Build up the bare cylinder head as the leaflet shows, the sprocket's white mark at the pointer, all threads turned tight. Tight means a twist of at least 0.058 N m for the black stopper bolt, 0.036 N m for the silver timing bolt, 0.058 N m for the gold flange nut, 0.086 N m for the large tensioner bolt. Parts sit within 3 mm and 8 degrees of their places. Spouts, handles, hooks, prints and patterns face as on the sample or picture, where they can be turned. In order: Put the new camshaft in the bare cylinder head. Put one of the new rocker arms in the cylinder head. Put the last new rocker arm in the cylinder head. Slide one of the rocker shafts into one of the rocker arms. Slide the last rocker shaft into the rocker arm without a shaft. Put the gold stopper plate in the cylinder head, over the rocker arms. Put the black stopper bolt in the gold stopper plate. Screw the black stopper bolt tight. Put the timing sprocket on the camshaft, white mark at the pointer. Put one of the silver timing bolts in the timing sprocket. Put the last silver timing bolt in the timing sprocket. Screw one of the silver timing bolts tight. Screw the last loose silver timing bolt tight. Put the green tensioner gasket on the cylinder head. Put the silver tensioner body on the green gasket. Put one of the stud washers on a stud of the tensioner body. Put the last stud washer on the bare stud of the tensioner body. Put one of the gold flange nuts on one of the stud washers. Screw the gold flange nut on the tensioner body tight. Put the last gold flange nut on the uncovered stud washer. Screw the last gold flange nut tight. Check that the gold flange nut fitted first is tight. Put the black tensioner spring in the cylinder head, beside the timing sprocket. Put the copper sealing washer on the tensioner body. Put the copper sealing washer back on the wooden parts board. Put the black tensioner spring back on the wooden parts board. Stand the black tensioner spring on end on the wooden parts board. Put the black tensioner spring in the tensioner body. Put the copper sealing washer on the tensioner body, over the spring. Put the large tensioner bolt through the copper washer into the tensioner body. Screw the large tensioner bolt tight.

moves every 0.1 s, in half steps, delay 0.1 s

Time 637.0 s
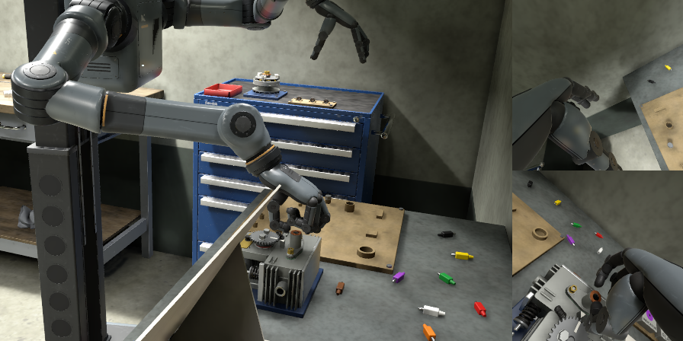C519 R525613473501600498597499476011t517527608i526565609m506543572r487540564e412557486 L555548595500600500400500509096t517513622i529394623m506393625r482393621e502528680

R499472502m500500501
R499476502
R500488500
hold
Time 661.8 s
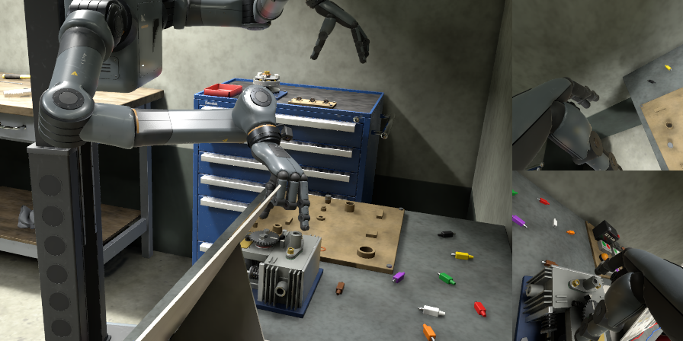C519 R519608483490596475559485421064t517493624i529602625m506544575r487541566e420568491 L555548596500600500400500509096t517513622i529394623m506393625r482393621e502528680

hold
R500502500t500502501i500497501
R500506500t500507501i499491501
R500514500t500511501i499489501
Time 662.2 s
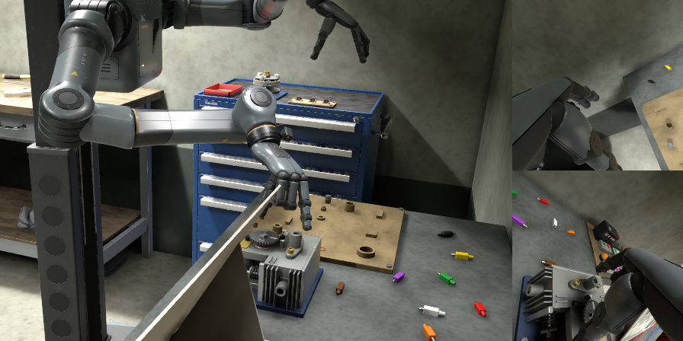C519 R519609483490596475559485421068t517489622i529603624m506544575r487541566e420568491 L555548596500600500400500509096t517513622i529394623m506393625r482393621e502528680

R500522500t500513501i499489500
R497524500i499488493
R497526500502500501500i499487489
R496526499i499484486
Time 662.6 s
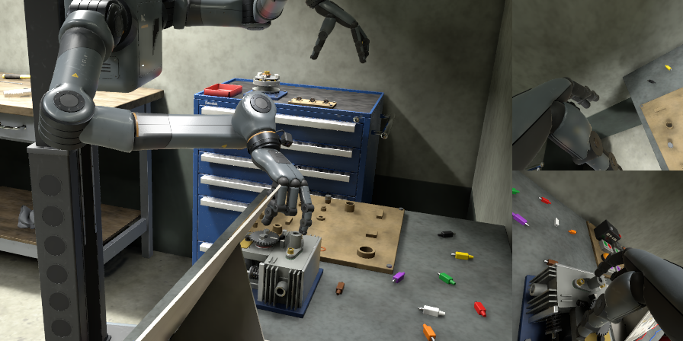C519 R519612483491596474560484421049t517503626i528594621m506544575r487541566e420569492 L555548596500600500400500509096t517513622i529394623m506393625r482393621e502528680

R496518499t499501496i499494504
R492506497t500506491i500503509 L497498498
Rt500511484
R495502494500502500500t500510486
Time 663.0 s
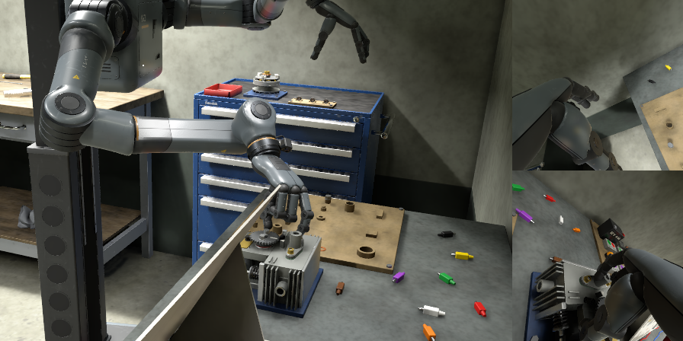C519 R519615484491596475560485422038t517509619i527584622m506544575r487541566e420570493 L555548596500600500400500508096t517513622i529394623m506393625r482393621e502528680

R497504490t500509492
Rt500510498
Rt500512500
Rt500510500
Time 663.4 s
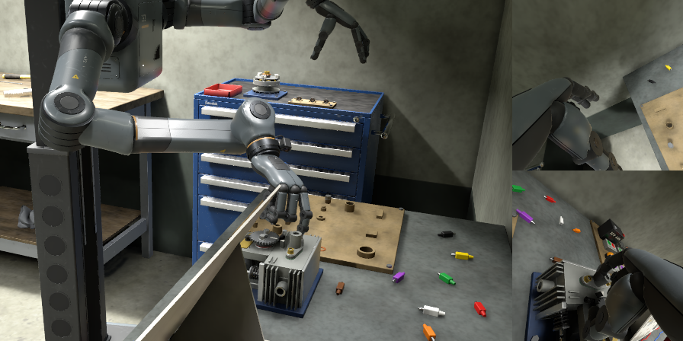C519 R519615484492596475560485422025t517522608i527584623m506544575r487541566e420570493 L555549596500600500400500508096t517513622i529394623m506393625r482393621e502528680

Rt500507500
Rt500494499i500500499
Rt501496499i500495499m500500498r500500498
R496504492t501500498i500490498m500500497r500500497 L498498499
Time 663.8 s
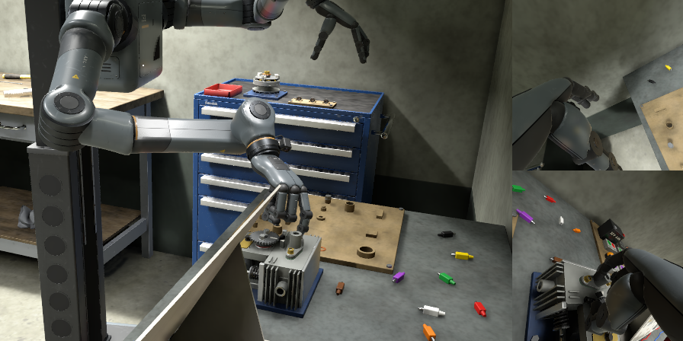C519 R519615484492596475560485422021t517526608i527583622m506544575r487541566e420570493 L555549596500600500400500509096t517513622i529394623m506393625r482393621e502528680

Rt500505498i499490498m500500497r500500497
Rt500505499m500500497r500500497
Ri500496499m500500497r500500497 L498500499
Ri500498499m500500497r500500497
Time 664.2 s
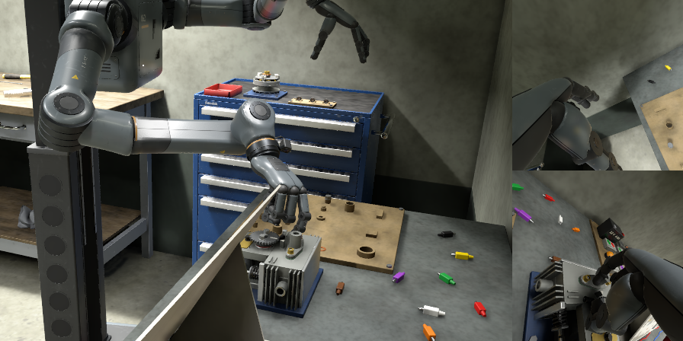C519 R519615483491596475560485421012t518529606i526573620m506544571r487541562e420570493 L555548596500600500400500509096t517513622i529394623m506393625r482393621e502528680

Ri500499499m500500497r500500497
Rt500501500i500499498m500500497r500501497
Rt500502499i500499496m500500497
Rt500502499i500499496m500500497r500501498
Rt500502500i500500497r500501498
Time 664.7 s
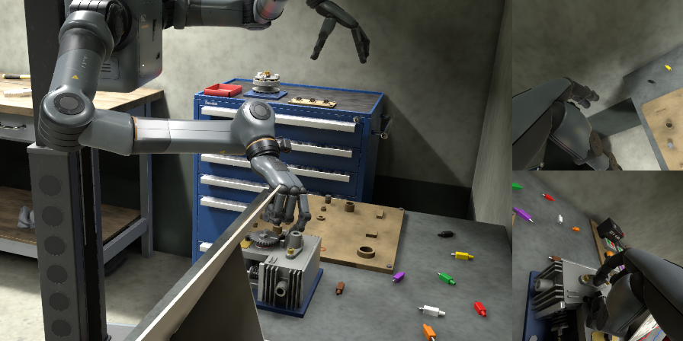C519 R519615483491596475560485421008t518532605i526570616m506544566r487542558e420570493 L555548596500600500400500509096t517513622i529394623m506393625r482393621e502528680

Rt500502500i500500497m500501498
Rt500502500
Rt500507499i499493492m500501499r500501499
R498500499494502501500t500507499i499492493r500501500
R500502500489504502500
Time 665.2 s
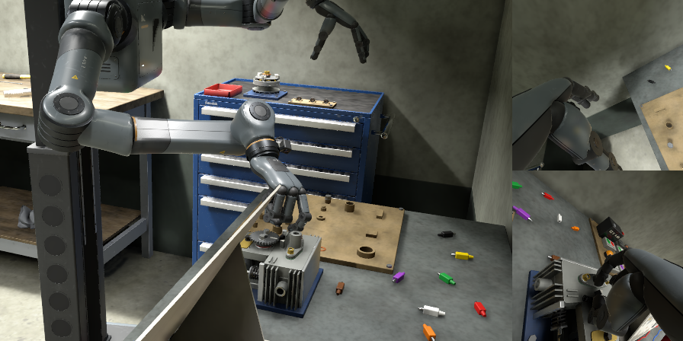C519 R518615483491596474559485421001t518537605i526565608m506545563r486543556e419570493 L555548595500600500400500509096t517513622i529394623m506393625r482393621e502528680

R500504503484504501500t500503499i500499499
R500504503482506502500t499492503i500500503m500499512r501497511
R499504502480506503500t499494503i500501503m500499511r500497510
R499504502480506503500t500499500i500497500m500500506r500499505
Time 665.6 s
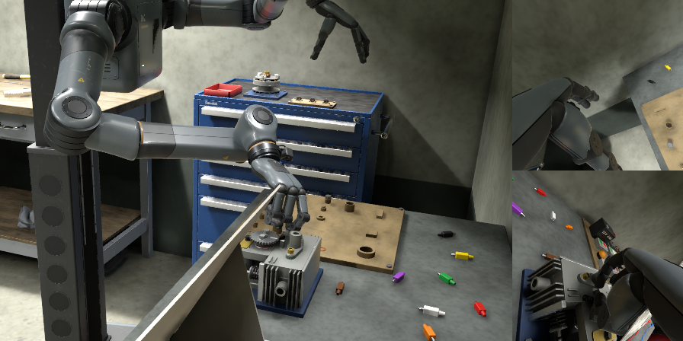C519 R518616483488592463557476421000t518537606i525562608m506544570r487541562e422572494 L555548595500600500400500509096t517513622i529394623m506393625r482393621e502528680

R499506502480506503500t500497501i500498501m500500503r500500502
R499508502483504503500e518502503
R500510500489502502500
R500512500494502501500r500500501
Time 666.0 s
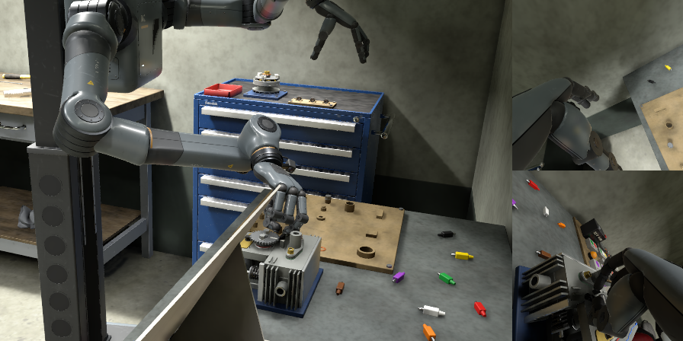C519 R518617482484586452555467423002t517534607i525560609m506544575r487540566e426573495 L555548595500600500400500509096t517513622i529394623m506393625r482393621e502529680

R500514500
R500512500
R498508499
hold
